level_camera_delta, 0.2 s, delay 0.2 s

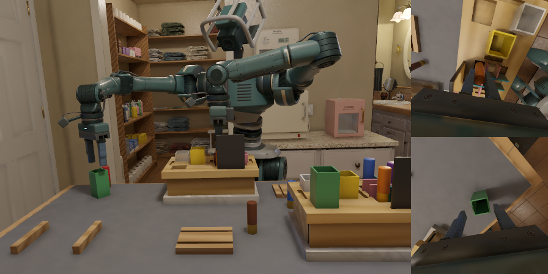R -356 236 933, 1 100 -1, -74 1 67, 62. L 33 195 892, -1 100 0, 7 0 100, 21. Base. Camera 365, -1 18 98, 100 4 0

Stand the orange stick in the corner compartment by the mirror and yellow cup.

R500500500 L501503500500500500480
